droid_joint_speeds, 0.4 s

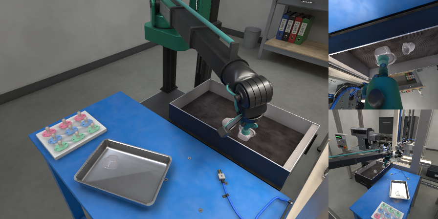R joints -56 91 276 272 15 -105 58, 562 837 91, -34 -6 -94, 1 -100 6, 0. Torso joints 538. Camera 1098 1010 565, -57 -55 -61, -70 72 1

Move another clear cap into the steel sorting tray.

[0.01, 0.02, 0.001, 0.001, 0.00, -0.02, 0.00, 1.00, 0.000]
